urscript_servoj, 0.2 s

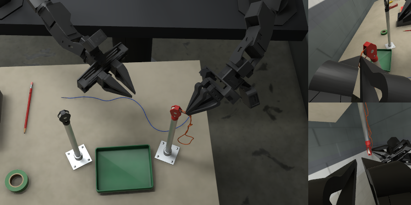R joints 42 29 77 -35 -12 32, 558 6 289, 66 74 -10, -75 66 -3, 11. L joints 23 23 71 44 34 84, 613 149 299, 59 -67 -45, -75 -24 -62, 2. Camera 1031 22 1178, -45 4 -89, 1 100 4
servoj([0.7278, 0.5117, 1.3365, -0.6070, -0.2081, 0.5517]) # right
rq_move(214) # right
servoj([0.4013, 0.4022, 1.2407, 0.7765, 0.5877, 1.4744]) # left
rq_move(249) # left

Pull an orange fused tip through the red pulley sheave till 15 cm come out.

servoj([0.4037, 0.4021, 1.2297, 0.7479, 0.5877, 1.4941]) # left
rq_move(250) # left
